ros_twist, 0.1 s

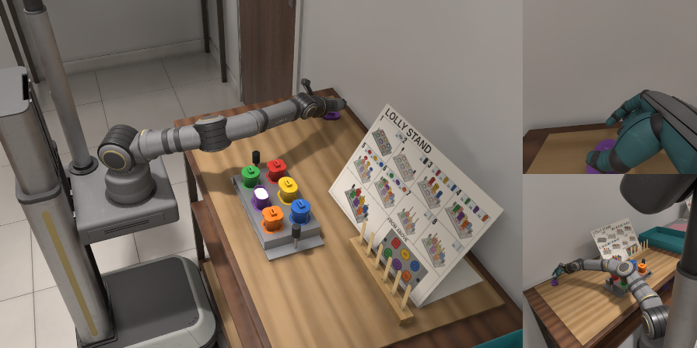R 753 92 63, 30 73 -62, 93 -36 2, 25, tips 13 13 104, 13 65 105, 5 36 63. Base. Camera 47 -1165 1046, 25 70 -67, 94 -34 0

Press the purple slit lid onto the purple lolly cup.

twist: {linear: {x: -0.001, y: 0.000, z: -0.073}, angular: {x: 0.00, y: 0.00, z: 0.00}}
gripper: {position: 0.018}
thumb: {thumb_x: 0.000, thumb_y: 0.000, thumb_z: 0.000}
index: {index_x: 0.000, index_y: 0.000, index_z: 0.000}
middle: {middle_x: 0.000, middle_y: 0.000, middle_z: 0.000}
cmd_vel: {linear: {x: 0.000, y: 0.000}, angular: {z: 0.00}}
